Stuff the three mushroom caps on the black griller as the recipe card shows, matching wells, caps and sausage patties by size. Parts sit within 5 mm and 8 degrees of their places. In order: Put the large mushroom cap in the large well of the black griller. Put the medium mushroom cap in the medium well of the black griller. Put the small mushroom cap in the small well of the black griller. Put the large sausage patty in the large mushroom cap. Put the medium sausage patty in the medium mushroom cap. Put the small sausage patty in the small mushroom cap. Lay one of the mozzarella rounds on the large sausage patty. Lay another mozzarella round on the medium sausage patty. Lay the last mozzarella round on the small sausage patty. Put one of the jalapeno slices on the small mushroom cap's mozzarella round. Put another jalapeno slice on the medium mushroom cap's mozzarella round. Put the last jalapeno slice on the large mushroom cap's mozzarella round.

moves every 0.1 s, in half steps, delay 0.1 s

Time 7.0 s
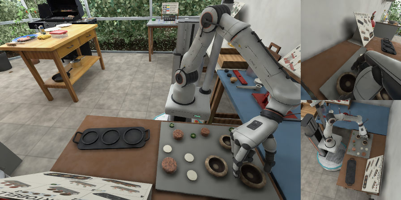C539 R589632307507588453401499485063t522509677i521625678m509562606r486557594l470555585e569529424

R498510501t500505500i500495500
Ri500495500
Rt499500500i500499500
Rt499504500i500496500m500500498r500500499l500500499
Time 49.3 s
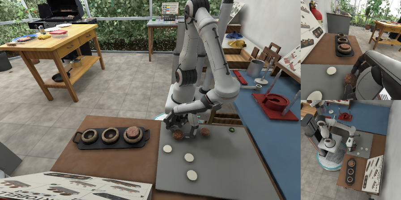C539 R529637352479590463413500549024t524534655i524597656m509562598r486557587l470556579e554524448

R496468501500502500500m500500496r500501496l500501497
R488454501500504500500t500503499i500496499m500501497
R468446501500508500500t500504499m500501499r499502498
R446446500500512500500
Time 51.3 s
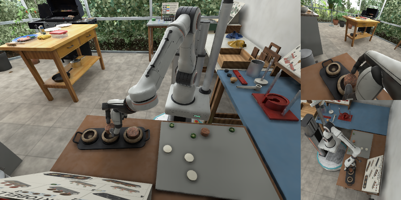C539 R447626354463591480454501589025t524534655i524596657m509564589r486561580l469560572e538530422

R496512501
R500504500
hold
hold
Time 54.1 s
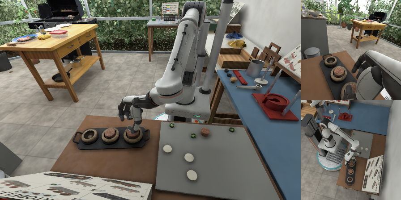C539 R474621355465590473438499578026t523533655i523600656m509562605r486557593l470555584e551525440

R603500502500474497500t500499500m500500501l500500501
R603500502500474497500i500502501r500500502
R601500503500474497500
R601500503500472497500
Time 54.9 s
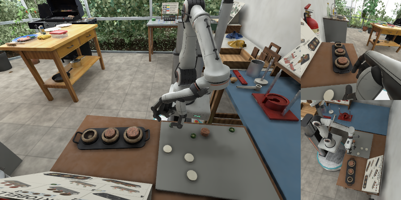C539 R519621355477589462413498549027t523533655i524600656m509562605r486557594l470556585e552525462

R599504500501476494500
R600508502502476496500
R599512500500476497500
R593516499500478497500
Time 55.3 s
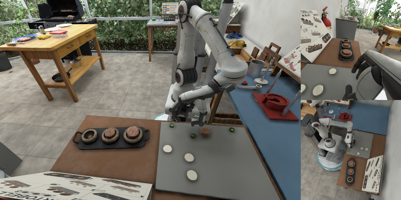C539 R542622355484590458405498533027t523533655i524600656m509562605r486557594l470556585e548525462

R586522499502480496500
R569530499502484496500
R550534501499488496500
R527532500499492496500
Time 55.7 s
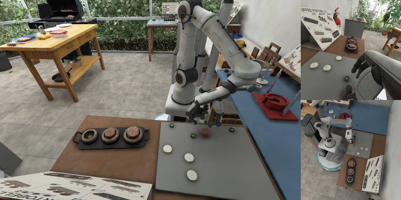C539 R559628355489590457402498521027t523533655i524600656m509562605r486557594l470556585e550525456

R510526500
hold
R500504500
R498500501
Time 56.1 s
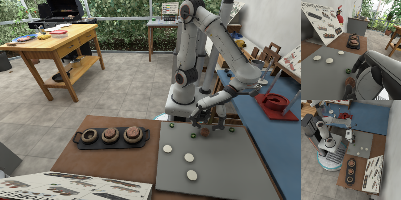C539 R562632355492590457402500518027t523533655i524600656m509562605r486557594l470556585e551525454

hold
hold
hold
R497510500502498499500
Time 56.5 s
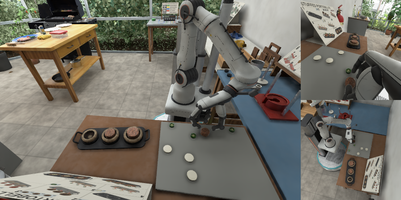C539 R562632355492590457402500518027t523533655i524600656m509562605r486557594l470556585e550525455

R497518500t501505500i500497500
R497518500t501507500i500495500
R500514500i500495500
R500510500i500495500
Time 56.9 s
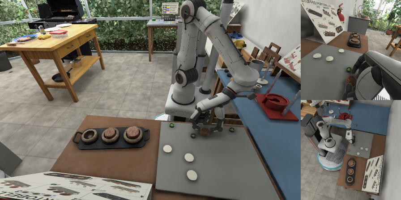C539 R562636355493590457402500517019t524539655i524596656m509562605r486557594l470556585e552525453

R500508500t500497500i501495500
Ri501495500
Rt500500499i500499499
Rt500504499i500499499m500500497r500500497l501500497
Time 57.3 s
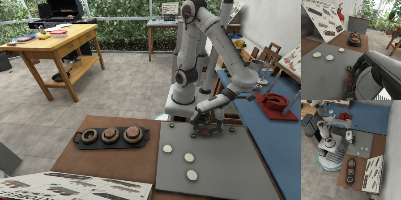C539 R562637355493590457401500517019t524536655i525592656m509562605r486557594l470556585e552524452

Rm500500495r500500496l501500496
Rt500505499i500497500r500500496
Rt500506498i500496499m500500495r500500496l501501496
R498496501i500495499m500500496r500500496
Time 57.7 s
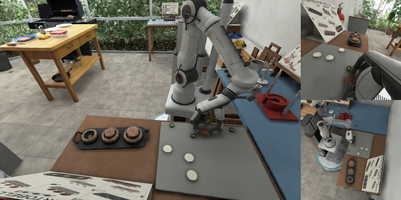C539 R562637355493590457401500517018t524538655i524593656m509562600r486557589l470556580e552524452

R498490501t500507498i501494498m500500496r500500496l501501497
R497476500m500500496r500501496l500501497
R494458499500502500500m501500496r499501496l500501497
R483446500500508500500t501506498m501500496r499501496l500501497
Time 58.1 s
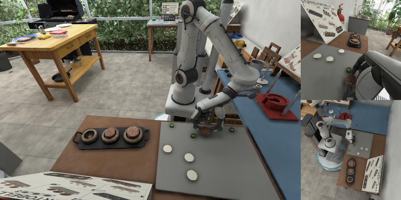C539 R562632355493590457402500518018t524539655i524593657m509562594r486558584l470557576e550525455

R464438499500512500500t501505498i501495498m500501496r499501497l500501497
R440442499500514500500t501506498i501494498
R416454500500516500500m500502498r500502498l500501498
R400468498500520503500
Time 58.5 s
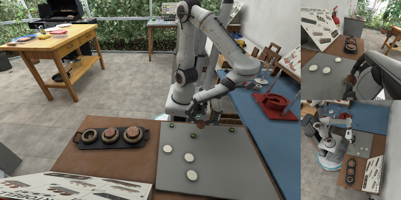C539 R549620355490590459404501527018t524538655i524593657m509563590r486559581l469559573e547526463

R396484499500522503500m500501499r500502499
R394494500500522503500r499502499
R394498500500522503500
R391500500501524504500
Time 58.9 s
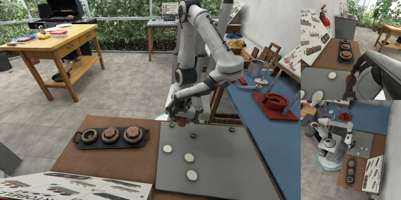C539 R526618355484591461409502542019t524538655i524593657m509564589r485561580l469559572e551526465

R393500499499526506500
R393500499498526504500
R394502500500526503500
R391500500501528504500
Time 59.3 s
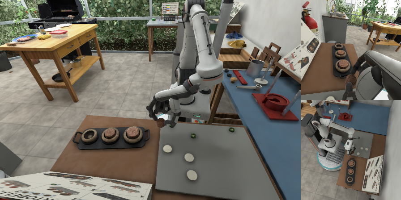C539 R502618355477591465418502558019t524538655i524593657m509564589r485561580l469559572e555525458

R392500497501528504500
R393500499501526504500
R391500500500526503500
R391500500500526503500
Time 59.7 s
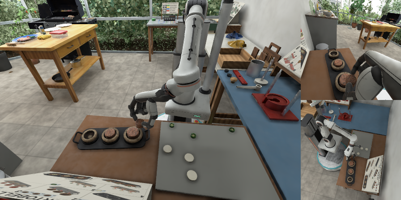C539 R478618354470591470431501572019t524538655i524593657m509564589r485561580l469559572e552525444

R393502499501524504500
R393502499501524504500
R392502497500524503500
R393504499500522503500
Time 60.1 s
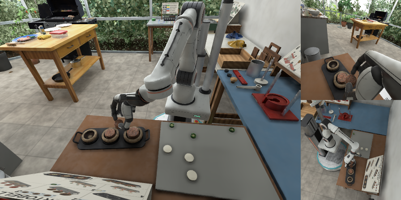C539 R454618354465591476445501584019t524538655i524593657m509564589r485561580l469559572e544527430

R391508500500520503500
R396514499500520503500
R400518498501518504500
R417526498499514506500
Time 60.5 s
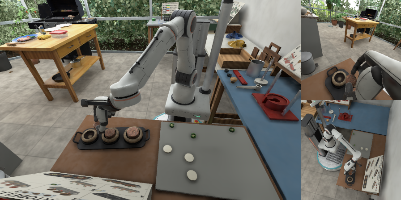C539 R431621354462591482458500591019t524538655i524593657m509564589r485561580l469559572e531534417

R436532500498510504500
R458534501500506503500
R481530501500504503500
R496520501
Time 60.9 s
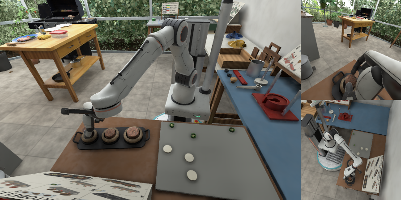C539 R421628353460591485464500593019t524538655i524593657m509564589r485561580l469559572e524539411

R501506502
Rt500505499
Rt500503499i500496498
Rm500499502r500499502l501499502
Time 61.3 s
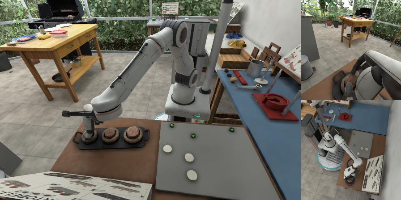C539 R421629353460590484464500593019t524538655i524593657m509564589r485561580l469559572e524539411

R501504502i500497499m500499504r500499503l501499503
R501512502m500499504r500499503l501499503
R502518503500502500500m500499503r500500502
R502518503
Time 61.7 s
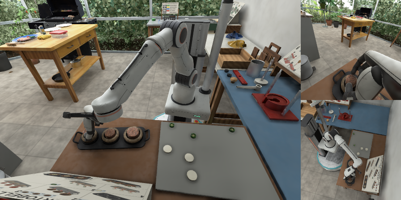C539 R421631353460590485464500593018t524538655i524593657m509563593r486560583l469558575e523540410

R501516502t500502499i500498499
R501514502t500500501i500499500m500501499r500500499l500500499
R501510502t500499500i500501500
R501506502t500498500i500502500
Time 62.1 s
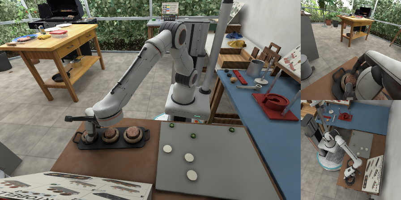C539 R421635353459590485465500593019t524538655i524593657m509563593r486560583l469558575e522541409

Rt500497500i500503500
Rt499496500i499504500
hold
Ri500503500m500499501r500500501l501500501
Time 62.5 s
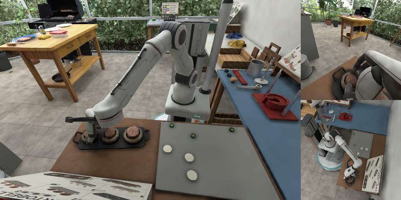C539 R421635353460590485464500593025t524534655i524597657m509563593r486560583l469558575e522541409

hold
Rt500499500i500501500
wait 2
R504498502
hold
R501498502
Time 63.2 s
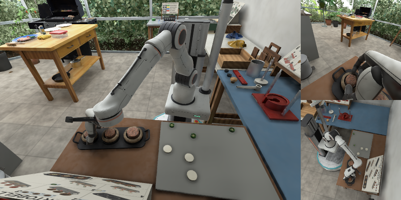C539 R421635354460590485464500593026t524533655i524599657m509562594r486560584l469558576e522541409

hold
R501496502t500499500i500501500m500500502r500499502l500499502
R501490502m500499506r500497504l500500503
R501482502t500501500m500500508r500497505l500500504
R506466501498498501500m500500508r500498505l500500504
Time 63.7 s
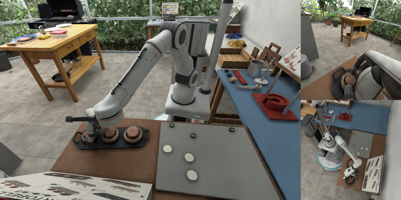C539 R421634354460590485464500593027t524532655i524599657m509562598r486557586l469558578e523540409

R516454498500494500500m500500505
R540452491500492500500m500500503r500500503l500500502
R565456485500490500500r500500503l501500502
R588468481500486500500m500500501
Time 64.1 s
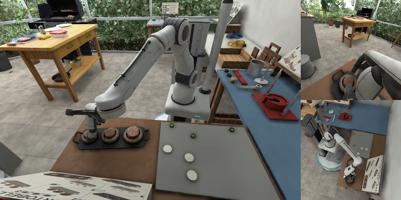C539 R427625352460590482460500592026t524534655i524599657m509562605r486556591l469557582e529535414

R600478477500484500500r500501502l501499501
R601490476500482500500l500499501
R606496475502480499500l500499501
R604498476500478497500
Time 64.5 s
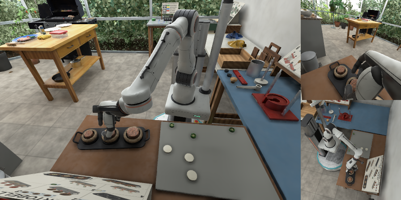C539 R449621346462590477448500586026t524534655i524599657m509562605r486557594l469556583e540530421

R603498475500478497500l501499501
R604500476500478497500
R603500475500478497500
R603500475499476498500
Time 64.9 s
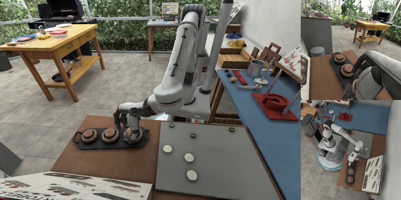C539 R472621341466590472435499576026t524534655i524599657m509562605r486557594l470555584e548527428

R604500474499476498500
R604500474500476497500
R603500475500476497500
R603502475500478497500
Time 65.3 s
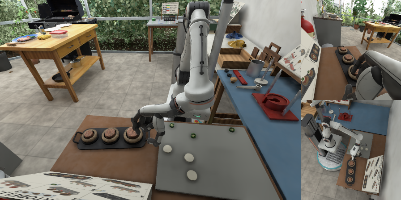C539 R495621335471590467423499563026t524534655i524599657m509562605r486557594l470555584e553526433

R602504473500478497500
R602510473499478496500
R598516475499480496500
R594528476500482497500
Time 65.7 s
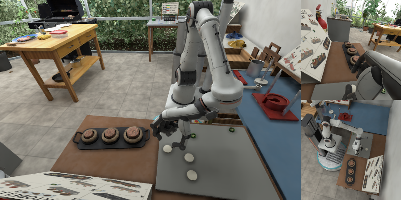C539 R518623329477590463414499551026t524534655i524599657m509562605r486557594l470555584e556526433

R582536477499484498500
R561544483499488498500
R539546492500490497500
R519540496499492496500
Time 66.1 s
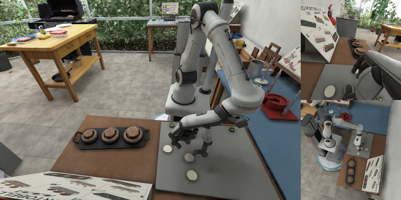C539 R535631325480590461409498542026t524534655i524599657m509562605r486557594l470555584e559527428

R504528499
R498514501500498497500
hold
hold
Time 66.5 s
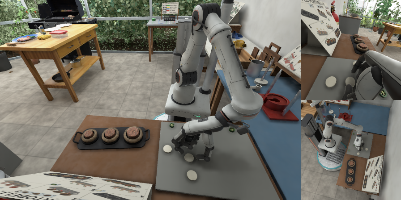C539 R537637324483590460408500539026t524534655i524599657m509562605r486557594l470555584e560528426

hold
hold
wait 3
R496510501
R496522501t500504500i500497500
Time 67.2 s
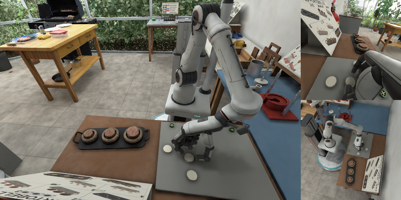C539 R537637324483590460408500539026t524534655i524599657m509562605r486557594l470555584e559528426

R496522501t500506500i500495500
R498514501i500495500
R500506503i501495500
R500502503t501502500i501495500
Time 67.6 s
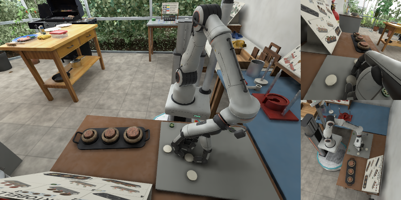C539 R536641324483590460408500539018t524539655i524595657m509562605r486557594l470555584e560528424

Ri501495500
Rt500499499i500498499r500500499
Rt499502498i500497498m500500496r500500496l500501497
R498498501l501501496
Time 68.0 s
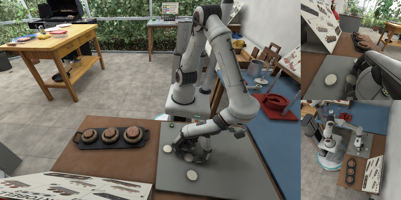C539 R536641324483590460408500539017t524538655i525592657m509562605r486557593l470555584e560528424

R498496501t500505499i500496499m500500495r500500496
R498490501498500501500m500500495r500500496l501501497
R498482501t501505499i501495499r500500496l500501497
R497466502500502500500t501506499m500500496r500501496l500501497
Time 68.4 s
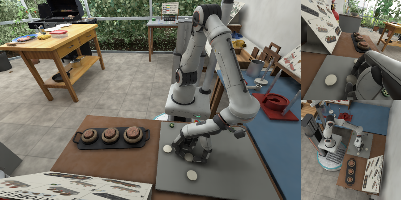C539 R536640324483590460408500539016t524539654i524591657m509562598r486557588l470557579e560528425

R494452505500504500500i501494498m500500496r500501496l500501497
R477442512500510500500t501506498m500500496r500501496l500501497
R458440521500514500500t501506498m500500496r500501496l500501497
R436448531500518500500t501507497i501493497m500501496l500501497
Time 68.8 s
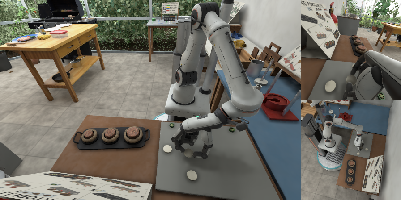C539 R532629326481590461410500544016t524539655i525591657m509562594r486558583l469558575e558526431

R419464542500522500500r499501497l500501497
R410480546500524500500m500502498r499502498
R407490545501526502500
R407496545500526503500
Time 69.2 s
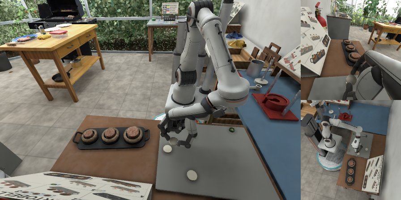C539 R514622334476590464418501557017t524539655i524591657m509564590r486559580l469560572e554525437

R408500547500526503500
R408504547502526503500
R407506545502526503500
R411510545501522502500
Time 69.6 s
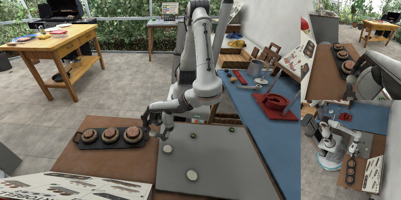C539 R494623344470590470430501572017t524539655i524591657m509564590r486560580l469560572e552525436

R417514543500520503500
R431518535500516503500
R447522526501512502500
R469524518502508503500
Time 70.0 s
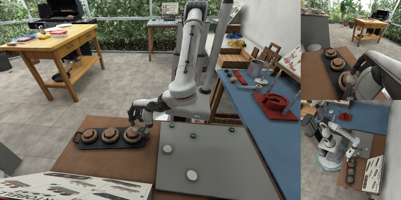C539 R477626353466590473440501580017t524539655i524591657m509564590r486560580l469560572e549526434

R487522509
R497514502
Rt500505498i501495498m500500499r500502499
R500500500t500503499i501497499m500499501r500501501l501499501
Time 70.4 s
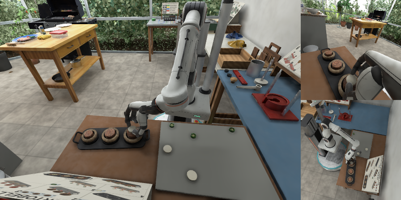C539 R474630354464590475442500581017t524539655i524591657m509564590r486560580l469560572e548526432

Rm500499503r500500502l501499503
Rm500499504r500499503
Ri500497499m500499504r500499503l501499503
R501498502
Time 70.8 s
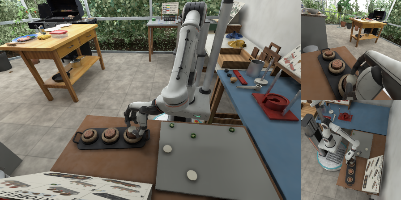C539 R474630354464590475442499581016t524539655i525591657m509563593r486560582l469558575e548526432

hold
R501500502t500504499
R501500502
Ri500496499m500501499r500500499l500500499
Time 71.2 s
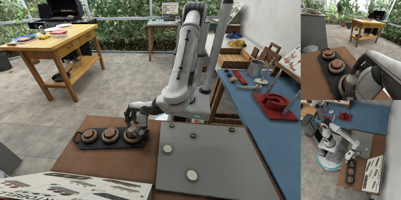C539 R474630354464590475442499581016t524539655i524591657m509562594r486560584l470558576e548526432

Ri501496498
R500504503499502498500t500502499i500498499
R500514503t500500499i500500499m500499501r500500501l500500501
R500516503t500499500i500501500r500500501
R501512502t500498500i500502500
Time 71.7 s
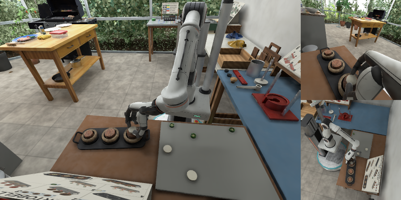C539 R474632354465590475443500582017t524539654i524591657m509563594r486559584l469558576e548527431

Rt500497500i500503500
Rt499496500i499505500
hold
Rt500499500m500500504r500499503l501499503
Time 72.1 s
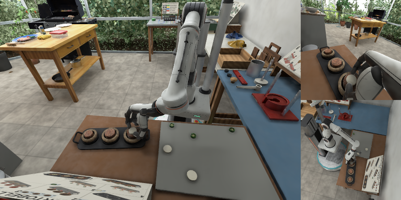C539 R474633354465590475443500582022t524536654i524596657m509562595r486559584l469558576e548527431

Rt500501500m500500507r500498507l501498505
R500496503t500498500i500503500m500500508l501499505
R500488503t500498500m500500506r500498504l501499505
R503476500m500500504r500500503
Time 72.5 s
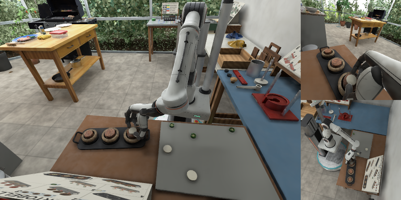C539 R474632355465590475443500582024t523534654i524598657m509562602r486557591l470556581e548526431

R509464496500496500500r500500503
R525460487500492500500l500500501
R548464475500488500500
R569474465500484500500
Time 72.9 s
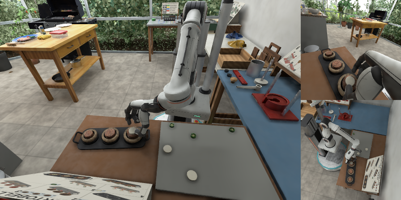C539 R478625352466590474439500580026t523533654i524600657m509562605r486557594l470555584e550526436

R582488460500482500500
R588498458499480498500
R590506457499476498500
R584518459499476498500
